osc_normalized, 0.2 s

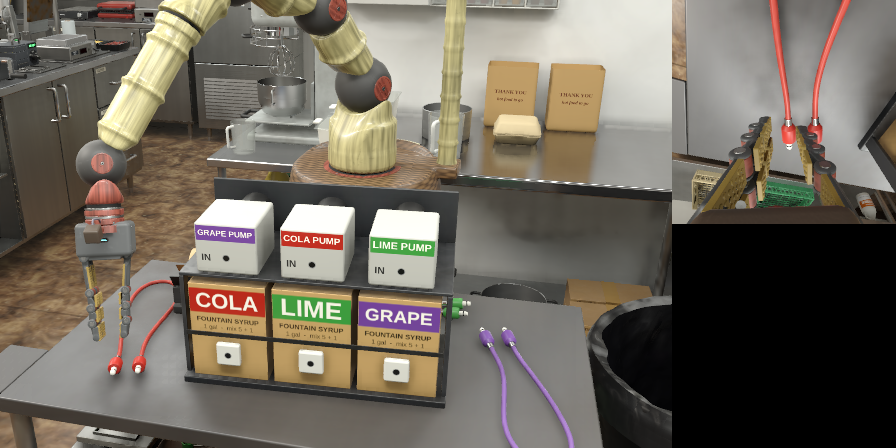R 687 -270 67, 29 14 -95, -41 91 1, 28. Base. Camera 1604 412 697, -89 -27 -38, -29 96 0

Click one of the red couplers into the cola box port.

[0.060, 0.051, -0.111, 0.000, 0.000, 0.000, 0.57, 0.000, 0.000, 0.000]
